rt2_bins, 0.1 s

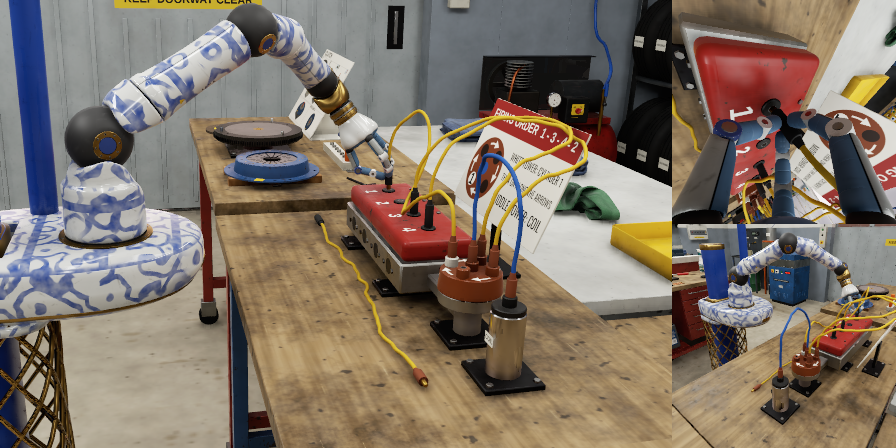R 656 293 988, 57 -20 -79, 75 -26 61, 11, tips 0 -12 143, 14 5 143, -13 5 143. Base. Camera 150 -1378 1437, 22 92 -31, 97 -22 2

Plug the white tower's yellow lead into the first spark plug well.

0 128 128 127 125 128 128 255 128 128 128 128 128 128 128 128 128 128 128 128
